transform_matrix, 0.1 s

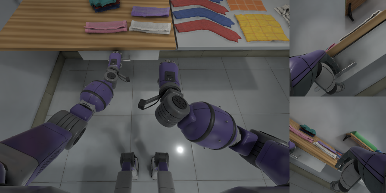R 435 -73 853, 50 -5 -86, 86 -8 50, 40, tips 15 20 125, 21 74 126, 4 74 125, -13 75 122. L 663 154 678, 62 0 -79, -79 0 -62, 27, tips 15 -26 124, 21 -68 125, 4 -67 125, -12 -69 121. Base. Head 0 66. Camera 154 0 1263, 41 0 -91, 0 -100 0
right matrix: 0.097 0.860 0.500 0.435 0.995 -0.084 -0.048 -0.073 0.001 0.502 -0.865 0.853; gripper: 0.040; thumb: 0.015 0.020 0.125; index: 0.021 0.074 0.126; middle: 0.004 0.074 0.125; ring: -0.013 0.075 0.122
left matrix: 0.001 -0.787 0.617 0.663 -1.000 0.000 0.001 0.154 -0.001 -0.617 -0.787 0.678; gripper: 0.027; thumb: 0.015 -0.026 0.124; index: 0.021 -0.068 0.125; middle: 0.004 -0.067 0.125; ring: -0.012 -0.069 0.121
base: 0.000 0.000 0.000
head: 0.001 1.150

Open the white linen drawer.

right matrix: 0.097 0.860 0.501 0.435 0.995 -0.085 -0.048 -0.073 0.001 0.504 -0.864 0.853; gripper: 0.039; thumb: 0.015 0.019 0.125
left matrix: 0.001 -0.789 0.615 0.662 -1.000 -0.001 0.001 0.154 0.000 -0.615 -0.789 0.678; gripper: 0.019; thumb: 0.015 -0.029 0.124; index: 0.021 -0.064 0.125; middle: 0.004 -0.063 0.125; ring: -0.012 -0.064 0.121
